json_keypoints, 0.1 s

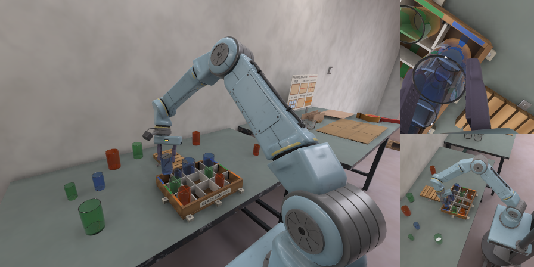R 591 80 139, -25 24 -94, 70 71 0, 45. Base. Camera -4 315 476, 76 -54 -35, -58 -82 1
{"arm": {"points": [621.0, 50.8, 251.5, 568.5, 56.6, 139.0, 614.0, 102.7, 138.8]}, "base": [0.0, 0.0, 0.000]}

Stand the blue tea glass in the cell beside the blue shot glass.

{"arm": {"points": [622.1, 50.2, 232.2, 572.9, 59.4, 119.7, 611.7, 98.8, 119.5]}}
